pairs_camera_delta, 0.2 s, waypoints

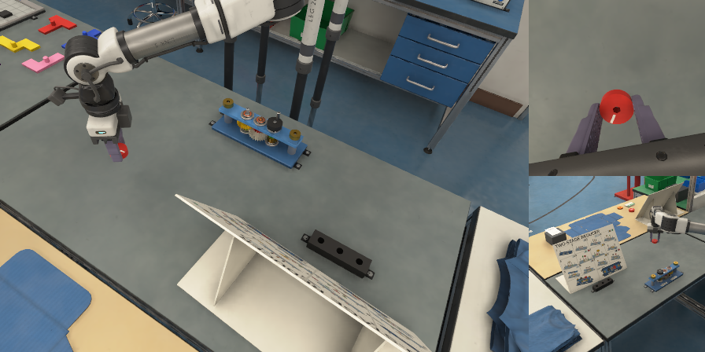R -328 -61 753, -10 62 78, -15 -79 60, 38. Base. Camera 662, 9 -61 -79

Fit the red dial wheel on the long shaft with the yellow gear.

position x=+48 y=-26 z=+7 rotation rx=+2.1 ry=-9.2 rz=-12.0 grip=-38 | base forward=+0 left=+0 turn_left=+0.0
